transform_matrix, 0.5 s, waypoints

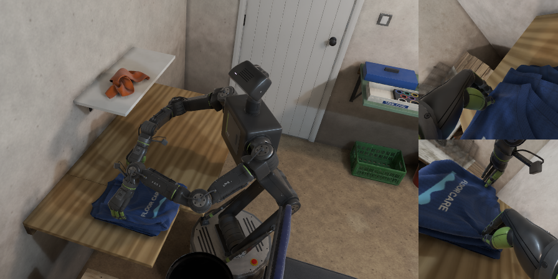R 532 -83 92, 9 8 -99, 69 72 12, 0, tips 15 40 125, 22 50 126, 3 48 126, -13 47 122, -27 49 109. L 647 140 93, 0 1 -100, -82 -57 -1, 0, tips 16 -36 126, 22 -53 126, 3 -51 127, -13 -47 122, -28 -49 110. Base. Camera 628 1110 1327, -27 -71 -65, -95 29 7
right matrix: -0.721 0.687 0.088 0.532 0.693 0.716 0.085 -0.083 -0.005 0.122 -0.993 0.092; gripper: 0.000; thumb: 0.015 0.040 0.125; index: 0.022 0.050 0.126; middle: 0.003 0.048 0.126; ring: -0.013 0.047 0.122; little: -0.027 0.049 0.109
left matrix: 0.574 -0.819 -0.001 0.647 -0.819 -0.574 0.012 0.140 -0.010 -0.006 -1.000 0.093; gripper: 0.000; thumb: 0.016 -0.036 0.126; index: 0.022 -0.053 0.126; middle: 0.003 -0.051 0.127; ring: -0.013 -0.047 0.122; little: -0.028 -0.049 0.110
base: 0.000 0.000 0.000

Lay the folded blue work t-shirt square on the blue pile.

right matrix: -0.722 0.680 0.131 0.550 0.692 0.711 0.125 -0.101 -0.008 0.181 -0.983 0.096; thumb: 0.022 0.086 0.097; index: 0.018 0.024 0.112; middle: 0.006 0.034 0.118; ring: -0.013 0.048 0.122
left matrix: 0.554 -0.832 0.036 0.674 -0.832 -0.553 0.037 0.125 -0.011 -0.051 -0.999 0.096; thumb: 0.022 -0.086 0.096; index: 0.018 -0.025 0.111; middle: 0.005 -0.034 0.118
